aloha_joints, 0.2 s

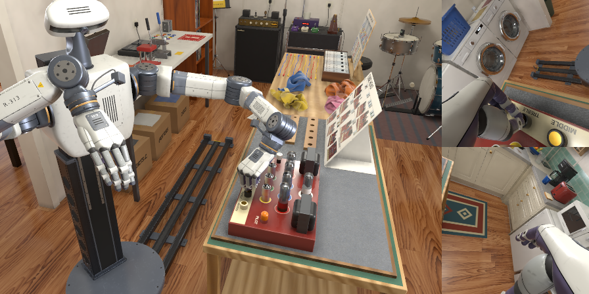R joints 105 45 -72 111 77 -98 62, 521 -167 336, 0 0 -100, 100 0 0, 96, tips 15 -12 123, 21 106 124, 4 106 125, -13 107 122, -28 104 102. L joints 79 49 -78 76 118 -81 -76, 566 245 97, 1 0 -100, 17 99 0, 0, tips 15 -41 124, 17 -49 125, 6 -43 69, -10 -40 61, -21 -40 56. Torso joints 706. Base. Camera 1146 -461 788, -61 61 -51, 70 71 2
[1.376, 0.857, -1.361, 1.331, 2.051, -1.416, -1.321, 0.00, 0.015, -0.041, 0.124, 0.017, -0.049, 0.125, 0.006, -0.043, 0.069, -0.010, -0.040, 0.061, -0.021, -0.040, 0.056, 1.841, 0.793, -1.250, 1.939, 1.344, -1.706, 1.088, 1.00, 0.015, -0.012, 0.123, 0.021, 0.106, 0.124, 0.004, 0.106, 0.125, -0.013, 0.107, 0.122, -0.028, 0.104, 0.102, 0.706, 0.000, 0.000, 0.000]

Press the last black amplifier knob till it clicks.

[1.349, 0.843, -1.368, 1.302, 2.046, -1.405, -1.348, 0.00, 0.017, -0.060, 0.116, 0.021, -0.030, 0.116, 0.006, -0.043, 0.066, -0.010, -0.040, 0.058, -0.020, -0.040, 0.055, 1.839, 0.785, -1.253, 1.924, 1.340, -1.704, 1.081, 1.00, 0.015, -0.012, 0.123, 0.021, 0.106, 0.124, 0.004, 0.106, 0.125, -0.013, 0.107, 0.122, -0.028, 0.104, 0.102, 0.705, 0.000, 0.000, 0.000]
